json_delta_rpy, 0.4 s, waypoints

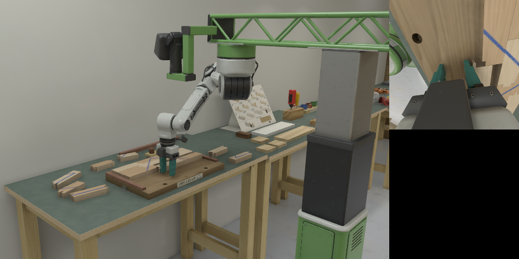R 640 62 47, 0 1 -100, 100 3 0, 47. Base. Camera -569 1139 677, 67 -69 -26, -72 -70 1

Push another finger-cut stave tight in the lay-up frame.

{"arm": {"position": {"x": 3.8, "y": -128.5, "z": 0.4}, "rotation": {"roll": -0.1, "pitch": 0.1, "yaw": 0.0}}, "base": {"forward": -0.2, "left": 0.1, "turn_left": 0.0}}
